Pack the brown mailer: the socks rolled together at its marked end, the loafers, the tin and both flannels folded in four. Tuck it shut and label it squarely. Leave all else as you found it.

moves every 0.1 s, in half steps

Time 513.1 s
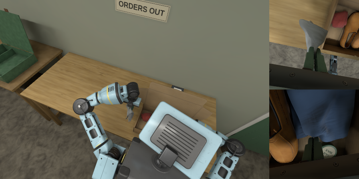C552 R593760339504600499598496480002e656694298 L507704364500600500594500465004e435672348

R504472522500508500500
R503484514500504500500
R501494506
hold
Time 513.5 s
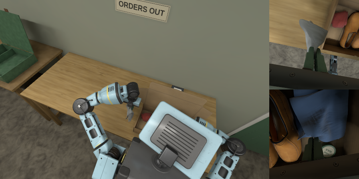C552 R594756342503600499597496476002e655692298 L507704364500600500594500465004e435672348

hold
hold
R497512498
R495522497
R493528495
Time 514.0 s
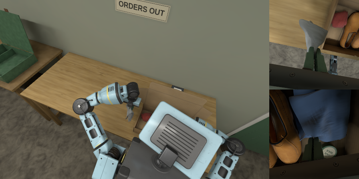C552 R593757342503600499597496477002e655693299 L507704364500600500594500465004e435672348

R493528495500498500500
R493526495
R495524497
R497516498
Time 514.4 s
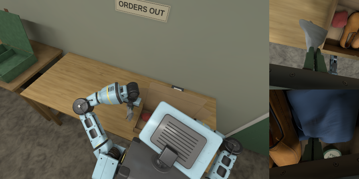C552 R592764341504600499597496478002e654696300 L507704364500600500594500465004e435672348

hold
hold
hold
R497486501
R492476502
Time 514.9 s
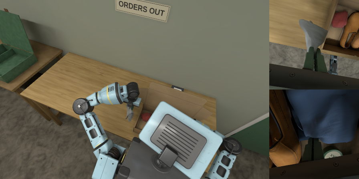C552 R592764341503600499597496478002e654696300 L507704364500600500594500465004e435672348

R483478503500508500500
R480486508500514500500
R487494505500510500500
R496498502
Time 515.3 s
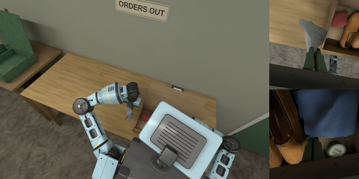C552 R588760342504600499596496471002e651694302 L506704364500600500594500465004e435672348

hold
hold
hold
hold
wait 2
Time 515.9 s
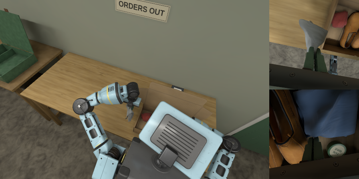C552 R588760342503600499596497471002e651694302 L507704364500600500594500465004e435672348

R506492499500498500500e503488495 Le501500498
R514482497500494500500
R517478497500494500500
R519480496500494500500
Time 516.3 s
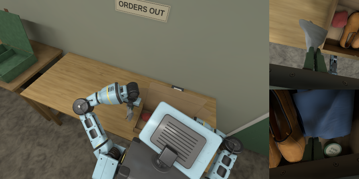C552 R590757342503600499597497474002e653692300 L507704364500600500594500465004e435672347

R521488495
R521494495
R514498497
hold
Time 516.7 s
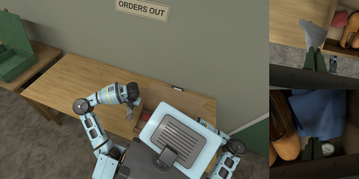C552 R594755341503600499597497476002e656691297 L507704364500600500594500465004e435672347

R500500500
hold
hold
hold
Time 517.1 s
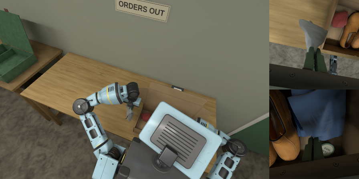C552 R594755341503600499597497476002e656691297 L507704364500600500594500465004e435672347

R492508502500502500500
R482514505500504500500
R479520505500504500500
R483524503500504500500
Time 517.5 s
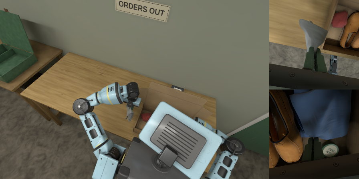C552 R591758341504600499596496474002e654693299 L506704364500600500594500465004e435672347

R490526500
R494526501
R496516502
hold
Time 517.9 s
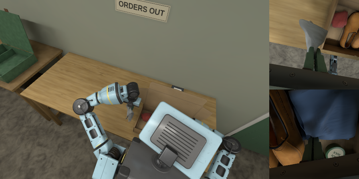C552 R590763342504600499596496473002e653696301 L507704364500600500594500465004e435672347

R500500500
hold
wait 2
R500500500500500500514
hold
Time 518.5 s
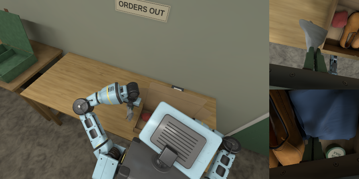C552 R590763342503600499596496473008e653696301 L507704364500600500594500465004e435672347

hold
hold
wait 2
R497492501
R493482500
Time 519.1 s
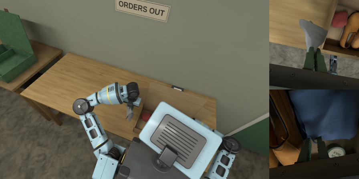C552 R590762342503600499596497473016e653695301 L507704364500600500594500465004e435672347

R490472500e493476503
R492466502e496476502
R494462501e496480499
R497462501
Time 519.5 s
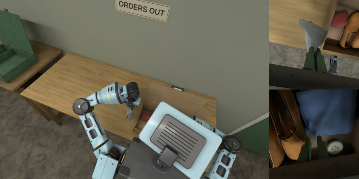C552 R588755342503600499596496473016e651691301 L506704364500600500594500465004e435672347

R497464501
R500470500
R500478500
R500484500
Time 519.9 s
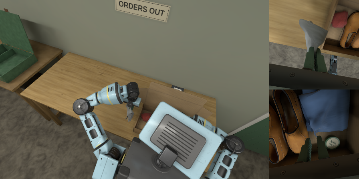C552 R588749342503600499596497473016e651688301 L506704364500600500594500465004e435673347

R500490500
hold
hold
hold
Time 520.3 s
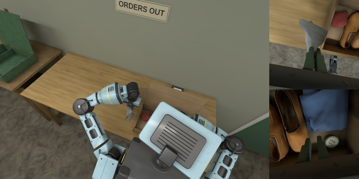C552 R588747342503600499596496473016e651687301 L507704364500600500594500465004e435673347

R503506495500500500484
R508512491
R517516490500502500500
R521520487500504500500
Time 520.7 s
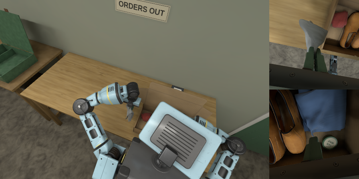C552 R590750340503600499596496472000e653688299 L507704364500600500594500465004e435673347

R519522486500504500500
R519522486
R516524487500502500500
R513526492e511508491
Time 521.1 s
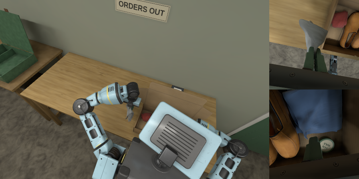C552 R594755337503600499595497470000e657691296 L507704364500600500594500465004e435673347

R505530496e504506498
R500532500
R494532501
R491528506
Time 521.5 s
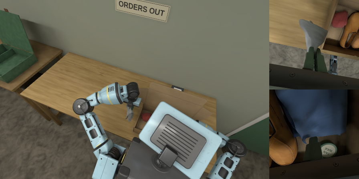C552 R594762337503600499595496470000e657694297 L507704364500600500594500465004e435672347

R482518509
R475510512
R475504515
R477502513
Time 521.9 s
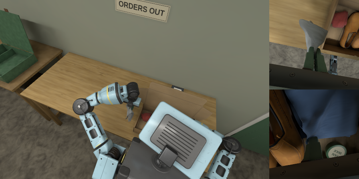C552 R589764340504600499595496470000e653696301 L506704364500600500594500465004e435672347

R482502509
R488502507
R493502503
R497500501
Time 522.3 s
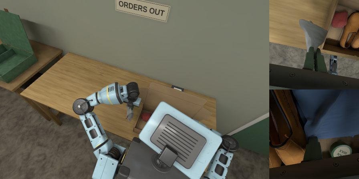C552 R586764341504600499595496470000e651696303 L507704364500600500594500465004e435672347

hold
hold
R500490500
R500478500
R502466501
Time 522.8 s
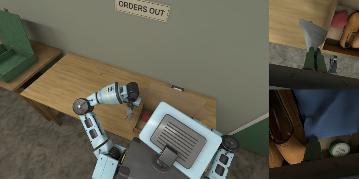C552 R586761341503600499595497470000e651695303 L507704364500600500594500465004e435672347

R503458499
R504456498
R502458497e503472492 Le500500500
R504460498
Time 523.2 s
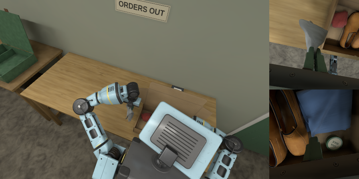C552 R587752341503600499595497470000e651690301 L507704364500600500594500465004e435672347

R503464499
R503472499
R503482499
R500490500
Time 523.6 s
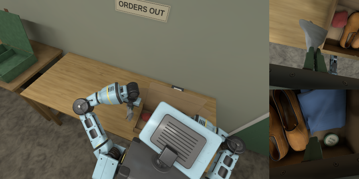C552 R588746341503600499595496470000e652687300 L507704364500600500594500465004e435672347

hold
R500500500
hold
R500498500500500500540 L503500499
R501484498 L512500501499500497500
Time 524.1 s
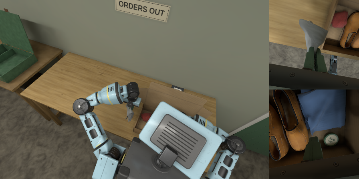C552 R588746341503600499595496470006e651687300 L507704364500600500594500465004e435672347

R503468499 L526500501
R507454500 L539502500499500494500
R510442500 L550502500500500493500
R514438497e505464482 L552502502500500493500
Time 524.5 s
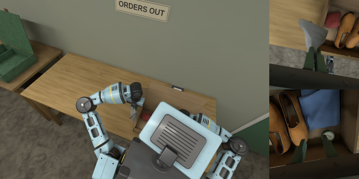C552 R589736341503600499595497470040e652682298 L515705365504600499594496465004e440671350

R523442494500498500500 L552502502500502493500
R536454493503488502500 L553502500498502492500
R546466493505476503500 L555502501498500492500
R556478492505472503500 L555502501498500492500
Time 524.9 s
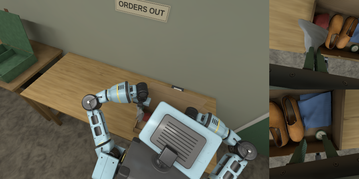C552 R596725339502600502598499479040e657678292 L527705365510600499593491464004e448670354

R559486492507472505500 L552502502500500493500
R560492490508470503500 L552502502500500493500
R562492491506470502500 L553500500498500492500e532492507
R562490491505472503500 L553502500498500492500
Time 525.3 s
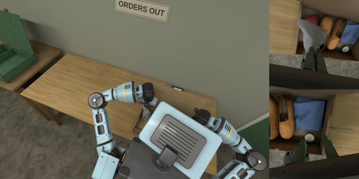C552 R610723338498600507600502501040e666682281 L538705365515599498592485465004e456669356

R560490490505472503500 L552504499501500491500
R560490490505472503500e529510447 L553506497500502493500
R560490490505472503500 L551506496500502493500
R562490491507472505500 L549510495
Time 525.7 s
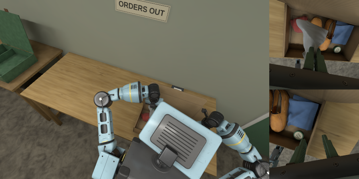C552 R623720335493599510597504523040e672685270 L550707365520598498591480464004e464669358

R562490491508472503500 L548512494
R560490490506472502500 L547514491
R560490490505470503500 L548514489e542494502
R560490490507470505500 L548516489e543494500
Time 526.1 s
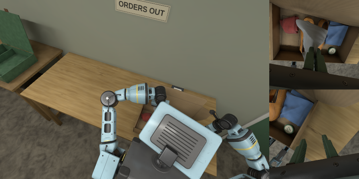C552 R637718333488598513590505544040e676689261 L561710363521598498591480464004e474669359

R560492490507472505500 L547516488e542502502
R560490490505472503500 L546518490e542504502
R560488490506472502500 L546516490e542502499
R554490491506474502500 L543514490e540502498
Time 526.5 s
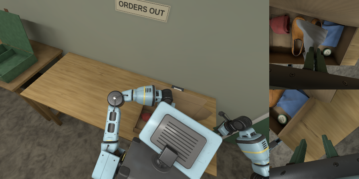C552 R651716331482597515578505562040e678691254 L571713361521598498591480464004e483669359

R549494492505476503500 L537514491e536502498
R538494494503482502500 L529510493498500499500
R525496495503488499500 L521508495
R512498496503494499500 L509502497
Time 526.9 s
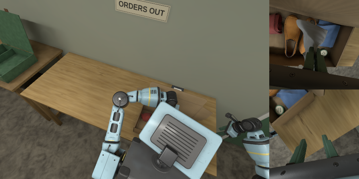C552 R659714330478596515568504573040e679693251 L578716359521598497591479464004e490670359

hold
R500500500 L500500500
hold
hold
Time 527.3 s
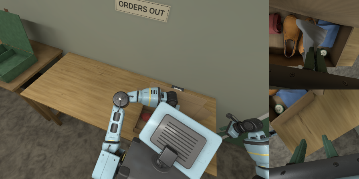C552 R660714330478596515568504574040e679693251 L578716359521598497591479464004e490670359

hold
hold
hold
hold
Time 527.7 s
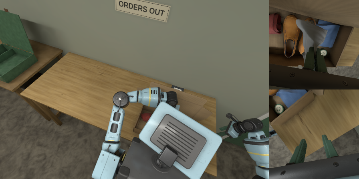C552 R660714330478596515568504573040e679693251 L578716359521598497591479464004e490670359

hold
hold
L500508500502500501500
L500518500
